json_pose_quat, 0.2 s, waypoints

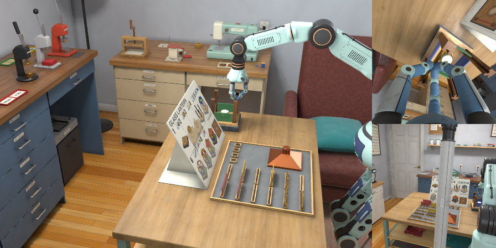R 646 -78 1007, 0 -1 -100, 100 0 0, 1, tips 0 -10 147, 5 5 146, -6 5 145. Base. Camera 560 1626 1780, 17 -86 -48, -98 -19 0
{"arm": {"position": [0.646, -0.078, 1.007], "rotation": [0.005, 0.708, 0.706, -0.005], "gripper": 0.001, "thumb": [0.000, -0.010, 0.147], "index": [0.005, 0.005, 0.146], "middle": [-0.006, 0.005, 0.145]}, "base": [0.000, 0.000, 0.000]}

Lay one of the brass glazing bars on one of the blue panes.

{"arm": {"position": [0.646, -0.077, 0.980], "rotation": [0.005, 0.708, 0.706, -0.006], "gripper": 0.000, "thumb": [0.000, 0.004, 0.139], "index": [-0.009, -0.005, 0.136], "middle": [0.007, -0.004, 0.136]}}
